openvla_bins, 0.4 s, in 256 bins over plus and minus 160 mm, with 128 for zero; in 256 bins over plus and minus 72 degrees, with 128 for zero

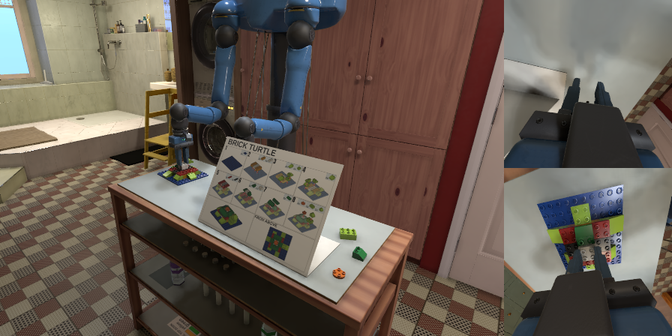R -310 -28 1385, 0 93 36, 71 -25 66, 25. L -29 61 1192, -1 93 36, 60 -28 75, 31. Base. Camera 554, 0 -93 -36

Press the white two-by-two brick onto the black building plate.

128 136 132 128 128 128 36 128 128 128 128 128 128 84 128 128 128
